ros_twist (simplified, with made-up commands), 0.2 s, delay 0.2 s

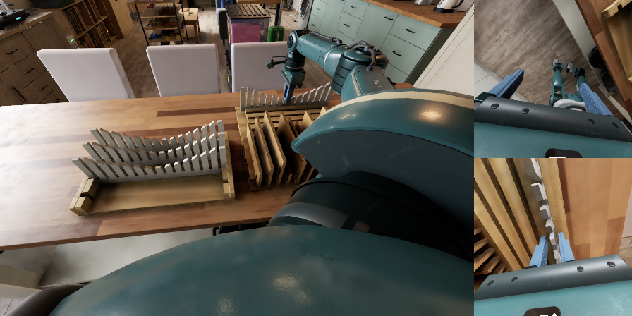R 417 -689 52, 0 0 -100, 77 -63 0, 22. L 318 243 295, 0 0 -100, 0 -100 0, 110. Base. Head -46 49. Camera 84 -56 466, 46 -47 -75, -72 -70 0

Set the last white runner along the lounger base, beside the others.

right_twist: {linear: {x: -0.001, y: -0.001, z: -0.003}, angular: {x: 0.00, y: 0.00, z: 0.00}}
right_gripper: {position: 0.022}
left_twist: {linear: {x: 0.000, y: 0.000, z: 0.000}, angular: {x: 0.00, y: 0.00, z: 0.00}}
left_gripper: {position: 0.110}
cmd_vel: {linear: {x: 0.000, y: 0.000}, angular: {z: 0.00}}
head: {pan: 0.00, tilt: 0.00}
